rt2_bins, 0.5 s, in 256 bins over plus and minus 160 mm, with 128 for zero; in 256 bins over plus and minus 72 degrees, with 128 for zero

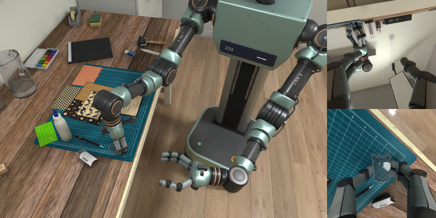R 656 -291 20, 0 0 -100, 53 85 0, 34, tips 0 -25 145, 12 26 146, -12 25 146. L 692 -68 91, 41 -90 14, 88 43 20, 87, tips 0 53 145, 12 -52 146, -12 -51 146. Camera 1040 124 833, -58 -33 -75, -49 87 0

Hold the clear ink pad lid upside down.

0 134 148 150 131 119 96 216 128 128 128 128 128 128 128 128 128 128 128 128 128 128 128 78 128 128 128 128 128 128 128 128 128
